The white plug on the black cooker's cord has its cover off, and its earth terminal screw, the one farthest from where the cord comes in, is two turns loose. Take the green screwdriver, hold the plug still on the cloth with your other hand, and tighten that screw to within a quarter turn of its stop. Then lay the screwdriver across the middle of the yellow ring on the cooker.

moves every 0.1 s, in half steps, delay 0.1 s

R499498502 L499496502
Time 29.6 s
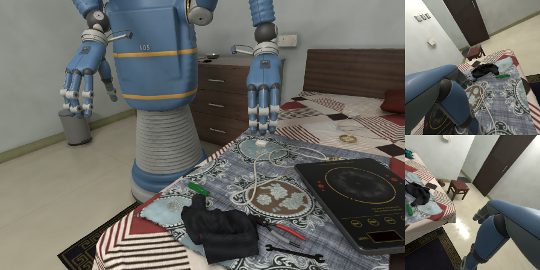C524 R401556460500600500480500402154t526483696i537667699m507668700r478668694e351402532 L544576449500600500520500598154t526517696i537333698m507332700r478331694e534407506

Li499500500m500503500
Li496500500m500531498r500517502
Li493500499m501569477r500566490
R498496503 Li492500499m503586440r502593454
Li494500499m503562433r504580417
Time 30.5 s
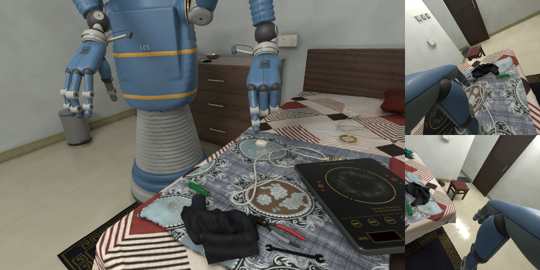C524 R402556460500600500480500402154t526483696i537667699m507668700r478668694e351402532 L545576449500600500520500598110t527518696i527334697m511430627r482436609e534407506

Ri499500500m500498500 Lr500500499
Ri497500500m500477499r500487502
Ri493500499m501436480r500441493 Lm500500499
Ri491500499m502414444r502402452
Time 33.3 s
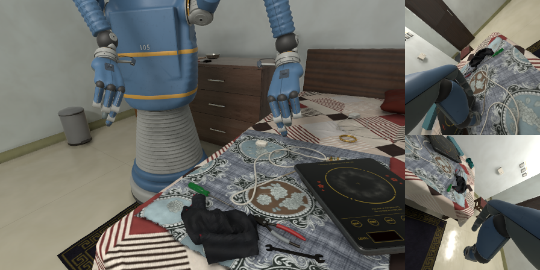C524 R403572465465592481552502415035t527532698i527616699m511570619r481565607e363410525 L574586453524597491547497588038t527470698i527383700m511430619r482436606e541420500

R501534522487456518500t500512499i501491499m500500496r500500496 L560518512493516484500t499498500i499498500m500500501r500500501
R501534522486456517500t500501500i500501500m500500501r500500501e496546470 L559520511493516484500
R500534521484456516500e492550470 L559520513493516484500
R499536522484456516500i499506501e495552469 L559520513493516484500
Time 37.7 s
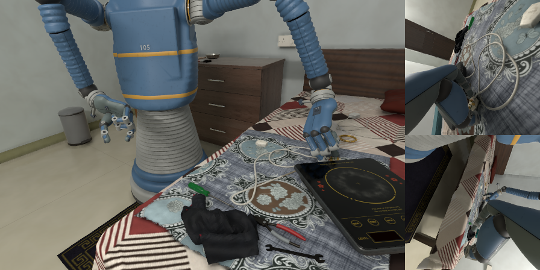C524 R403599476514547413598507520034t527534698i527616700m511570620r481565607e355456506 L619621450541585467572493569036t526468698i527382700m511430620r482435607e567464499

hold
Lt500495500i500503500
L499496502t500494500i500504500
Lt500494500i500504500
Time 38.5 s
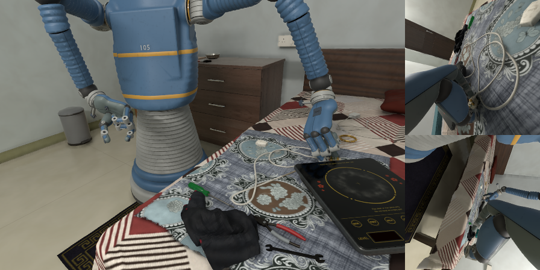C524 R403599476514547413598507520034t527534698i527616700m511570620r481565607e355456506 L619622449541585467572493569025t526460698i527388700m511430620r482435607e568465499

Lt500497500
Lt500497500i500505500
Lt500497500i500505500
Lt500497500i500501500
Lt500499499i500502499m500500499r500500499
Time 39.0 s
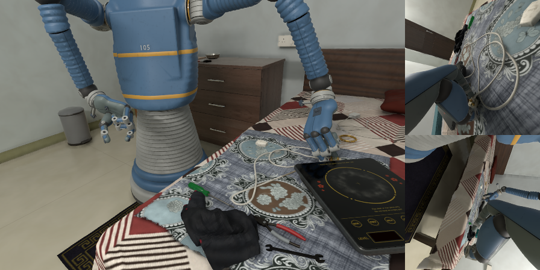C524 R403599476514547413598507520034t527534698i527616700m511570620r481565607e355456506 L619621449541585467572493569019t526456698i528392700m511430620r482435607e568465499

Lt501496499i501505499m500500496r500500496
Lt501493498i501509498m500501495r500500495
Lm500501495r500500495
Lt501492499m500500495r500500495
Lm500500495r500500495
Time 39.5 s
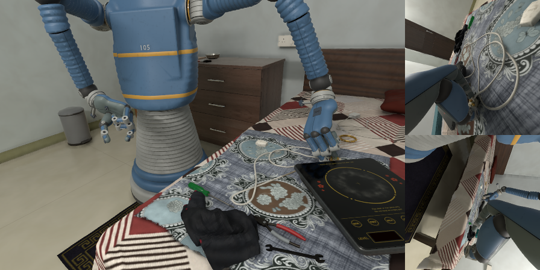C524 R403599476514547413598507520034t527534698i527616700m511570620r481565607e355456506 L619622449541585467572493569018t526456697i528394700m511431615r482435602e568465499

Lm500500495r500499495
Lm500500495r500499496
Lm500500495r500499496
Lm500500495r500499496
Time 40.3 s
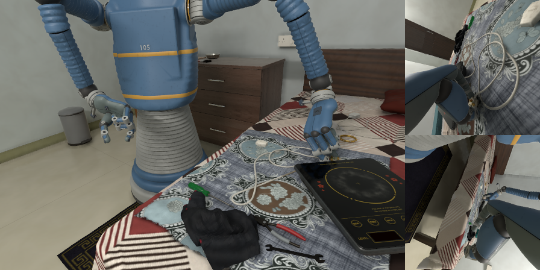C524 R403599476514547413598507520034t527534698i527616700m511570620r481565607e355456506 L619621449541585467572493569018t527456698i528394700m511430603r482433592e567465499

L477428500500504500500e481446496
L441432498500510500500e468444488
L403450497500518500500e452448479
L372470493501522498500e444462472
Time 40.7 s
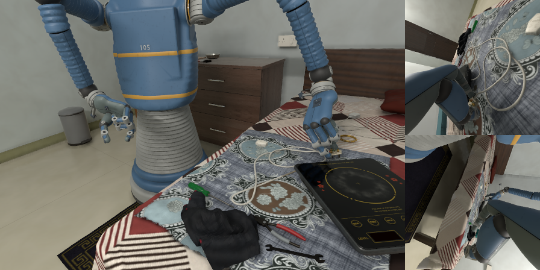C524 R403599476514547413598507520034t527534698i527616700m511570620r481565607e355456506 L616611449540585466573493568019t527456698i528394700m511429602r481431590e565456498

L358488494503524499500
L349498494502526501500
L349500494502528501500
L346500494501528503500
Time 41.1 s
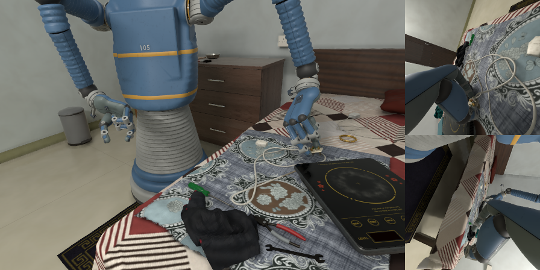C524 R403599476514547413598507520034t527534698i527616700m511570620r481565607e355456506 L595608448537585461580492559019t527456698i528394700m511428602r481431590e556449494

L348500495501528503500
L346502494501528503500
L346502494501528503500
L347500493501528503500
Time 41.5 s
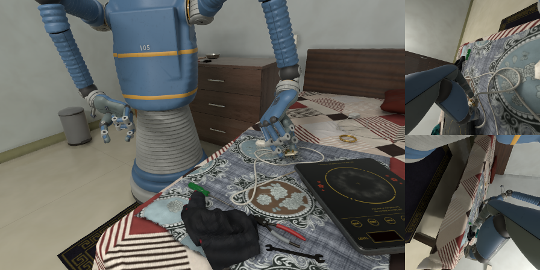C524 R403599476514547413598507520034t527534698i527616700m511570620r481565607e355456506 L571609446531584456588492546019t527456698i528394700m511428602r481431590e545446489

L347500493501528503500
L349500494501528503500
L348500495501528503500e430500478
L349500494501528503500e430500481
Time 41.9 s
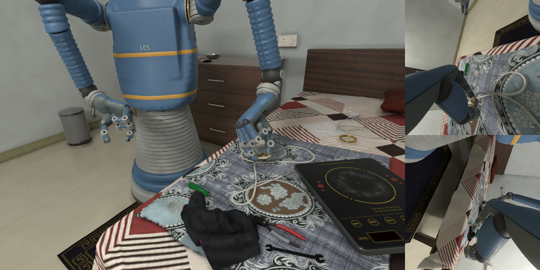C524 R403599476514547413598507520034t527534698i527616700m511570620r481565607e355456506 L546610444524585452594492532019t527456698i528394700m511428602r481431590e533445485

L352502493501526503500
L354506492501526503500
L376518495501522503500
L409538498501518503500
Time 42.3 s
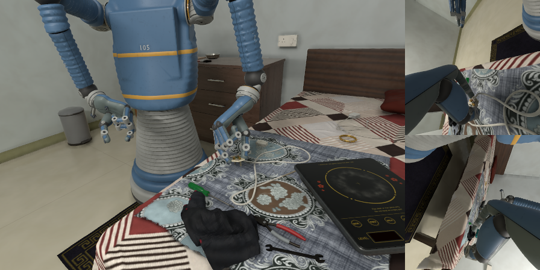C524 R403599476514547413598507520034t527534698i527616700m511570620r481565607e356456506 L522611443517585450598492519019t527456698i528394700m511428602r481431590e521444482

L448550502
L477548500
L492536502
L499524502
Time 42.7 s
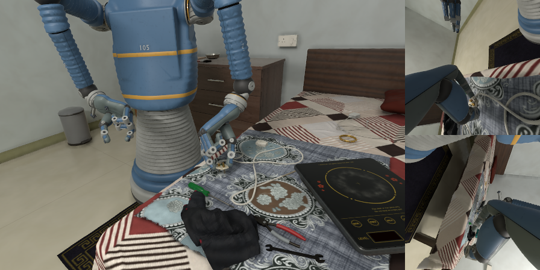C524 R403599476514547413598507520034t527534698i527616700m511570620r481565607e356456506 L510618442512585449599492511019t527456698i528394700m511428602r481431590e514450480

L501514503
hold
hold
L499498502
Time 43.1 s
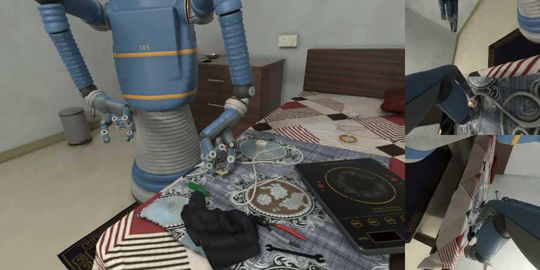C524 R403599476514547413598507520034t527534698i527616700m511570620r481565607e356456506 L510622442512585449599493511019t526456698i528394700m511428602r481431590e515454479

hold
hold
hold
Lt501494499i501505499
Lt500498500i500502500
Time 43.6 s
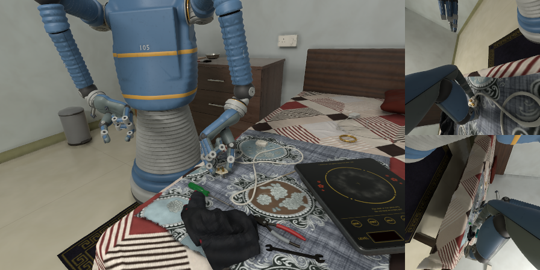C524 R403599476514547413598507520034t527534698i527616700m511570620r481565607e356456506 L510622442512585449599493511019t526456698i528394700m511428602r481431590e515454479

Lt500501500i500499500
Lt500502500i499498500
Lt501503500i500497500
Lt501504500i500496500
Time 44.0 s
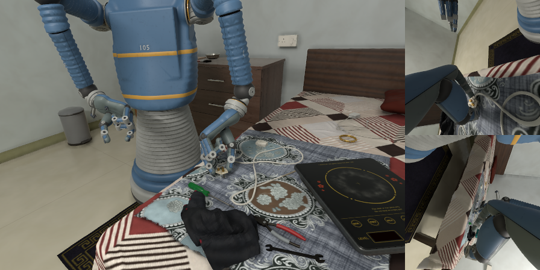C524 R403599476514547413598507520034t527534698i527616700m511570620r481565607e356456506 L510622442512585449599493511022t526458698i528392700m511428602r481431590e515454479

Lt501508500i499493500m500501508r501503507
Lm500503511r501502508
Lm500502512r500501510
Lm500500505r500501509
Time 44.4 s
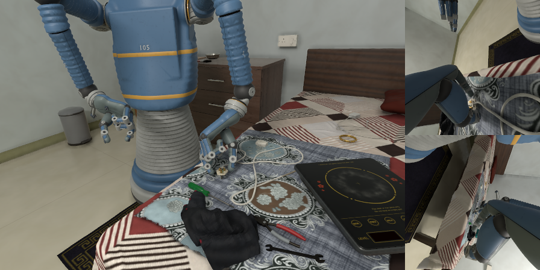C524 R403599476515547413598507520034t527534698i527616700m511570620r481565607e356456506 L510622442512585449599493511032t526466698i527385700m511431610r482434597e515455479

Lm500500504r500502508
Lm500500504
L499494502
L499482506m499499503r500500501
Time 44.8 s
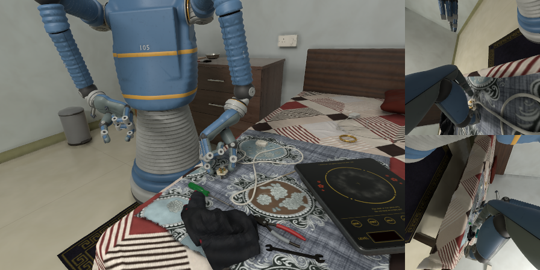C524 R403599476514547413598507520034t527534698i527616700m511570620r481565607e356456506 L510622442512585449599493511033t527466698i527384700m511431617r481435606e515454479

L496464511m499499503
L493438519
L490420525498498499500
L479418513489490498500
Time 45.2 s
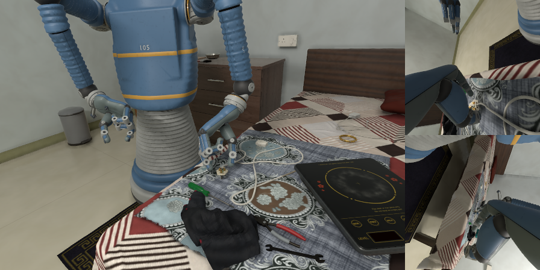C524 R403599476515547413598507520034t527534698i527616700m511570620r481565607e356456506 L510616444512585449599493511033t527466698i527384700m510431619r481435606e515450480

L467430497480480498500
L456456479471472497500
L454476467468468495500t500495500i501505500
L456490461466466492500t500494500
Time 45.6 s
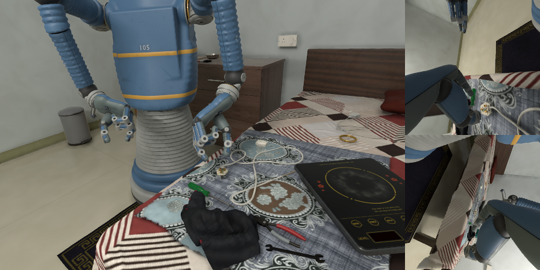C524 R403599476514547413598507520034t527534698i527616700m511570620r481565607e356456506 L505606443518579442597494522033t527466698i527384700m510431619r481435606e512441482

L455496458464466491500i500505500m500499500
L452498459465464489500t500496500i500505500
L452498459466466487500i500503499m500499499
L451498458465466484500i500503500m500500501
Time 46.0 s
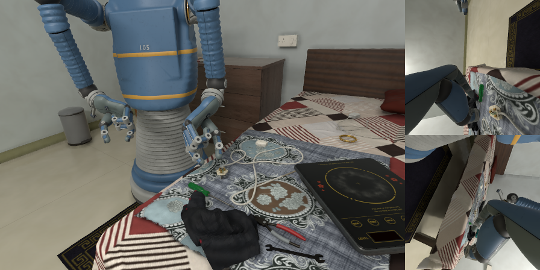C524 R403599476514547413598507520034t527534698i527616700m511570620r481565607e356456506 L499605435534566433591496542024t527460698i528390700m511430619r481435606e501448479

L452498456466466483500t500498500i500503500m501500500
L450500455466466483500t500499500i500501500m500500501e412576496
L448500454467466481500t500497499i500502499m500500499e419578500
L450506455470466480500t499500500i499500500m499500500e419588504
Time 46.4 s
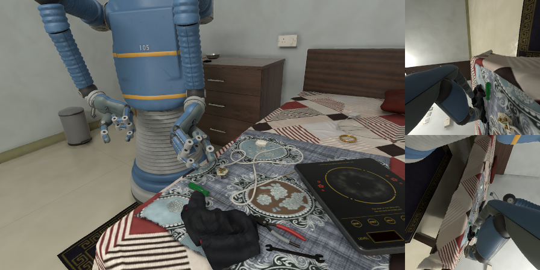C524 R403599476514547413598507520034t527534698i527616700m511570620r481565607e356456506 L493604427553550431580497560021t527458698i528392700m511430619r481435606e487458478

L451516458472468481500
L461540471478476485500
L473560482485486489500
L487566495
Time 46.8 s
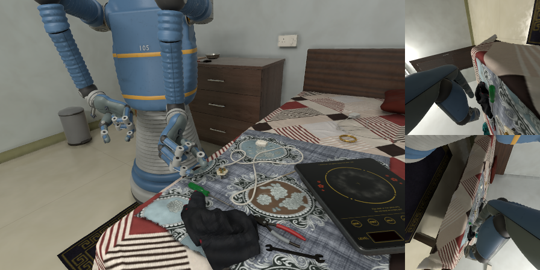C524 R403599476514547413598507520034t527534698i527616700m511570620r481565607e356456506 L487607420569535436568499573021t526458698i528392700m510430619r481435606e475470479

L493556500497500498500
L496534502
L498516503
Li501500500
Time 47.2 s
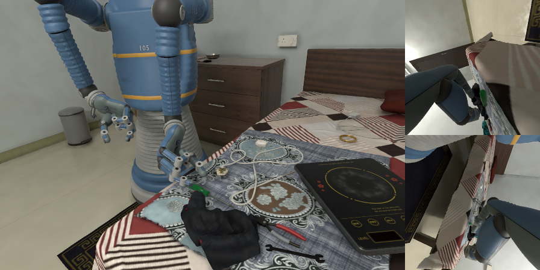C524 R403599476514547413598507520034t527534698i527616700m511570620r481565607e356456506 L486615420571531437567500574021t526458698i528392700m510430619r481435606e472483480

hold
hold
hold
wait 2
L502498501
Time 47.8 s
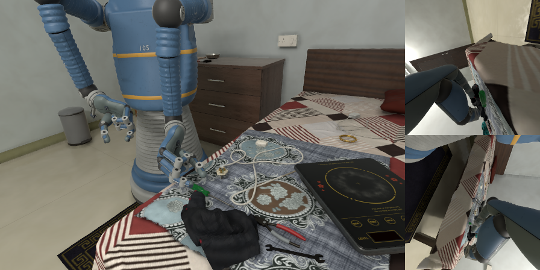C524 R403599476514547413598507520034t527534698i527616700m511570620r481565607e356456506 L486616420570532436568500574021t526458698i529392700m510430619r481435606e472483480

hold
hold
L500500500
L500504500
L498512499500498500500
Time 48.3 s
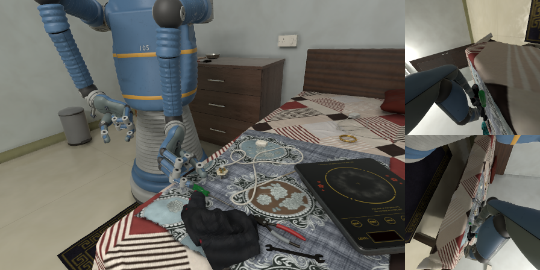C524 R403599476515547413598507520034t527534698i527616700m511570620r481565607e356456506 L486616419570532436567500574021t526458698i529392700m510430619r481435606e472484480

L497518501
L497526501i499500500
L499528502499500502500
L499528502
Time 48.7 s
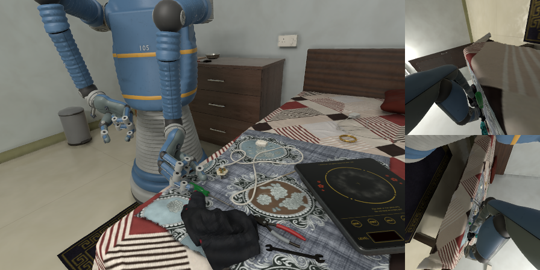C524 R403599476514547413598507520034t527534698i527616700m511570620r481565607e356456506 L486620419571532437567500575021t526458698i528392700m510430619r481435606e472487480

L499524502
L499518502
L499512502e509518501
hold
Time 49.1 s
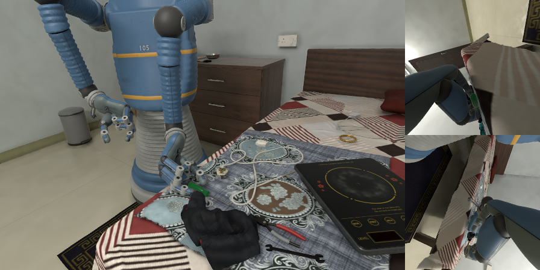C524 R403599476514547413598507520034t527534698i527616700m511570620r481565607e356456506 L486624419570532437567500575021t526458698i528392700m510430619r481435606e472491481

hold
hold
Lt500495500i500504500
Li500505500
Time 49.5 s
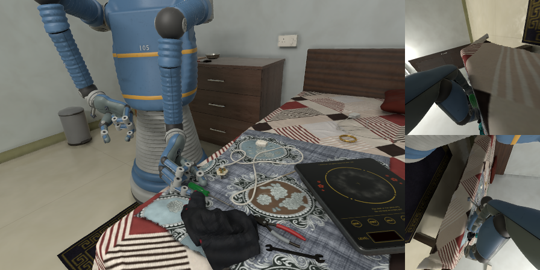C524 R403599476515547413598507520034t527534698i527616700m511570620r481565607e356456506 L486625419570532437567500574021t526458698i528392700m510430619r481435606e473492480

Lt500495500i500505500
Lt500495500i500506500
Li501507500
Lt500496500i501507500
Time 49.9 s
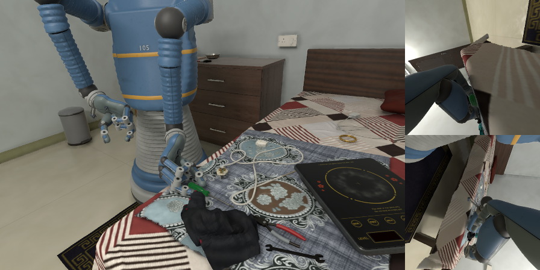C524 R403599476515547413598507520034t527534698i527616700m511570620r481565607e356456506 L486625419570533437567501574013t526452698i528396701m510430619r481435606e473492480

Lt500496500i501508499
Lt500496500i501509499
Lt500495500i501508499
Lt500500499i500503499
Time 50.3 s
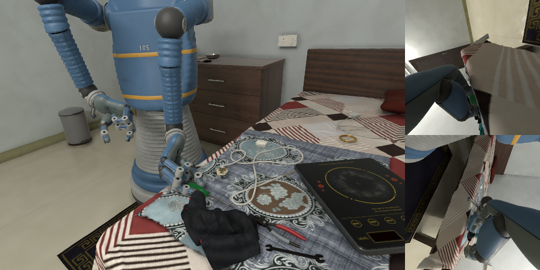C524 R403599476515547413598507520034t527534698i527616700m511570620r481565607e356456506 L486625419570533436567501574006t526448698i529402701m510430619r481435606e473492480

Lt500495499i501508498m500500499r500500499
Lt501490498i502512497m501500495r500500495
L501500503t501487497i502515496
Lm500501495r500500495
Lm500500495r500500495
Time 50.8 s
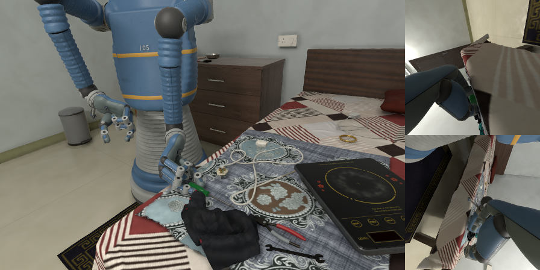C524 R403599476515547413598507520034t527534698i527616700m511570620r481565607e356456506 L486625419570532436567501574003t526446698i529403701m511430615r481435602e473492480

Lm500500495
Lm500500495r500499496
Lm500500495r500499496
hold
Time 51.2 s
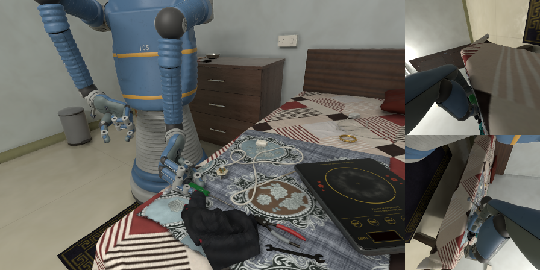C524 R403599476515547413598507520034t527534698i527616700m511570620r481565607e356456506 L486625419570532436567501574003t526446698i529403701m511430609r481435596e473492480

L501490503m500500495r500499496
L501474503
L502450504502498501500m500499496r500498497
L502422501502494501500
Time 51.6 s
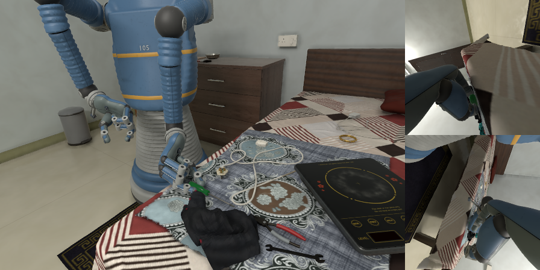C524 R403599476515547413598507520034t527534698i527616700m511570620r481565607e356456506 L486623419570533437567500574003t526446698i529404701m511430603r481433592e473491480

L503410502504482505500
L507414504508470509500
L509428508511460513500e527414493
L511438509513454514500e536426493
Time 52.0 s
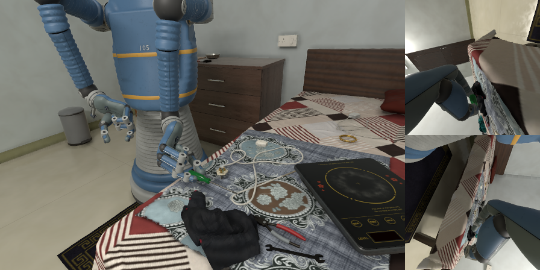C524 R403599476515547413598507520034t527534698i527616700m511570620r481565607e356456506 L487611420574537444560500580004t526446698i529404701m511429602r481432591e474478479

L510446510513452517500
L511448509512450519500
L513450510510452519500
L514448508509452521500
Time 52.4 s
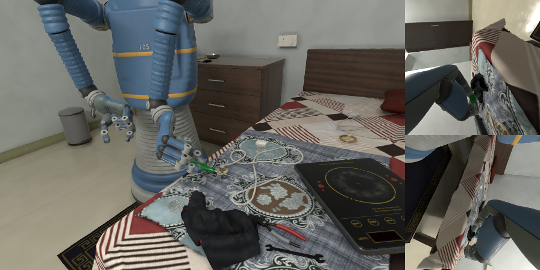C524 R403599476515547413598507520034t527534698i527616700m511570620r481565607e356456506 L490603423582548468537499593004t526446698i529404701m511429602r481432591e480466478

L515450511507452520500
L517450510506452522500
L517450510504452521500
L519452511504452521500e562474501
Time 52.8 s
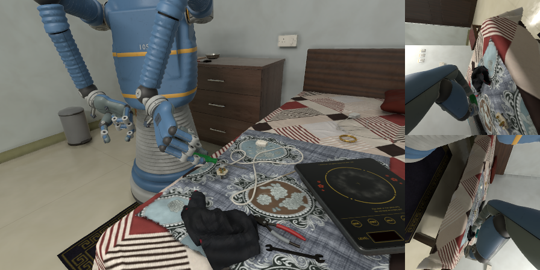C524 R403599476515547413598507520034t527534698i527616700m511570620r481565607e356456506 L492597426581558493511497599004t526446698i529404701m511429602r481432591e488457478

L520452509501452522500e559478502
L521454512501452522500e556482502
L522454510500452521500e555480504
L523454513498452520500e555484504
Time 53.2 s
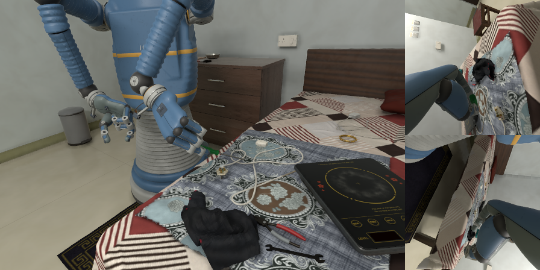C524 R403599476515547413598507520034t527534698i527616700m511570620r481565607e356456506 L495590428572568514485496599004t526446698i529404701m511429602r481432591e498451479

L523456513495452520500
L524456514495452520500
L524460514495452520500
L524460514493452519500
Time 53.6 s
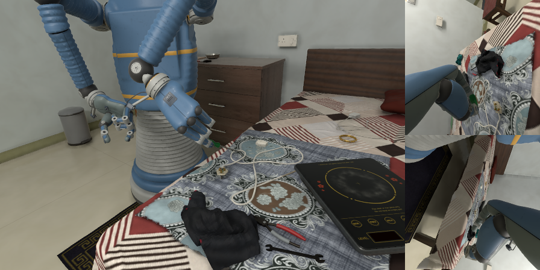C524 R403599476515547413598507520034t527534698i527616700m511570620r481565607e356456506 L498585431557576530460494592004t526446698i529404701m511429602r481432591e508447480

L525460517492452518500
L525462517490452517500
L524462518490452517500
L524464518488452516500
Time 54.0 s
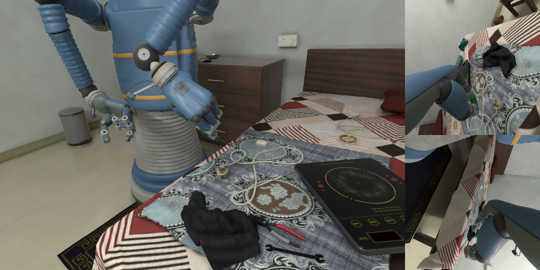C524 R403599476515547413598507520034t527534698i527616700m511570620r481565607e356456506 L501579434539584539438493578004t526446698i529404701m511429602r481432591e518443482

R506498501 L525466521488452516500
R522498501 L525466521487452515500
R546500501e505508499 L525468521487454515500
R571500502500502500500e497512498 L525470521485454514500
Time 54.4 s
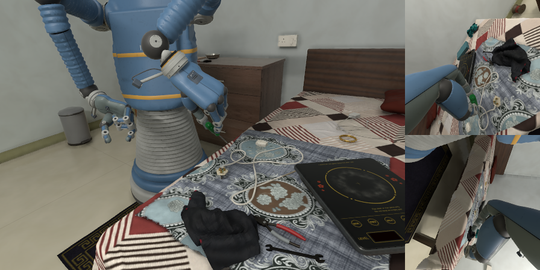C524 R405599476515547413598507520034t527534698i527616700m511570620r481565607e356456506 L504575437520590540420491560004t526446698i529404701m511429602r481432591e528440485

R595502499e504520498 L524470523484454512500
R616504500500502500500e500528496 L523472525482452511500
R633504498500502500500e519532495 L523474525483452509500
R642502499e515542495 L523476527483452509500
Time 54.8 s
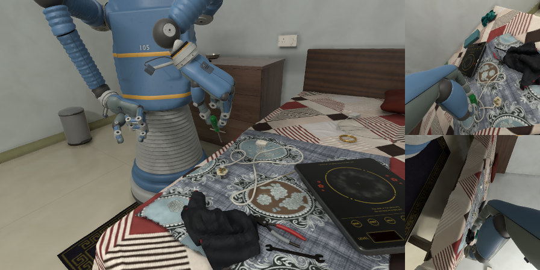C524 R420600475513546412598508518034t527534698i527616700m511570620r481565607e357459505 L507571440503594533408489538004t526446698i529404701m511429602r481432591e538437490

R646502499501502498500e510554494 L522476526482452508500
R645502501e515556495 L519478527480452507500
R645502501502500497500e516564496 L517480523481454505500
R646502499e509574496 L513482521482454503500
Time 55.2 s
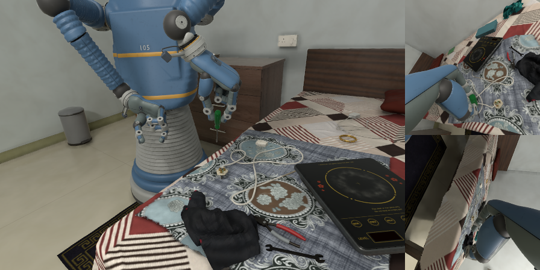C524 R443601474510546412598509515034t527534698i527616700m511570620r481565607e361466505 L510568443490597521402487514004t526446698i529404701m511429602r481432591e547435495

R646502499500500496500e508584498 L509484517480454502500
R645502496e515596502 L504484514481452501500
R646502499500500496500e520598505 L501486510479452500500
R646502499e522612510 L499486509480452498500
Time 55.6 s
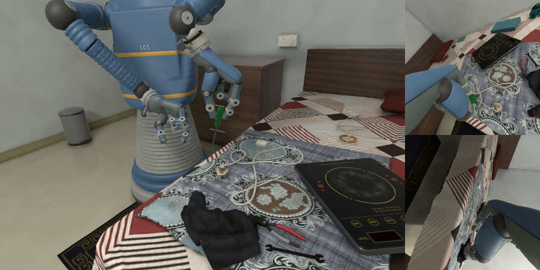C524 R466602473508546412599509514034t527534698i527616700m511570620r481565607e365478504 L511566445485599506402486489004t526446698i529404701m511429602r481432591e552433498

R646502499502500497500e529608514 L499488509479454497500
R644502498e536614521 L497490510480454495500
R643504492e557600526 L497492510480454495500
R641508484500498496500e558600531 L495492509481454493500
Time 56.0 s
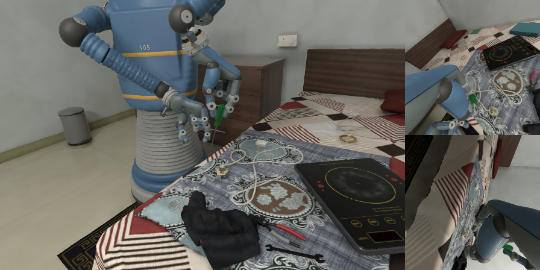C524 R489604473506547412599509512034t527534698i527616700m511570620r481565607e372494506 L511565445487599490407484466004t526446698i529404701m511429602r481432591e553431499

R617520461e560586532 L495494509482454492500
R584534431e546574529 L493496508482452492500
R548544408e530558524 L493498508481452489500
R522546402e519550520 L492498507481454489500
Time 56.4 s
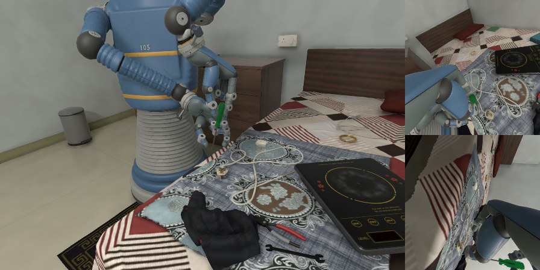C524 R507608465505547412599509511034t527534698i527616700m511570620r481565607e383507511 L511565445496597476419483444004t526446698i529404701m511429602r481432591e549430498

R510538415500496496500e509542517 L492500507482454487500
R502530437 L492500507485454487500
R499518458 L492502507485456487500
R499508478 L493502505486460488500
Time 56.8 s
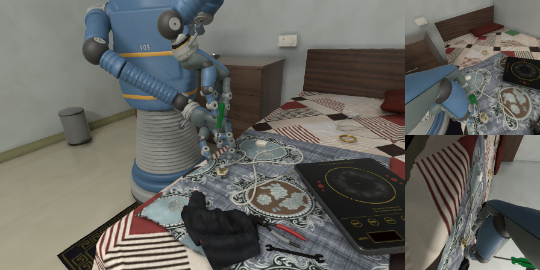C524 R510615452506547412599508511034t527534698i527616700m511570620r481565607e386513514 L511565445511594467435482426004t526446698i529404701m511429602r481432591e542430495

R499502490498498499500 L494502503490468490500
L495500504493476492500
L496498502496484495500
R499496502
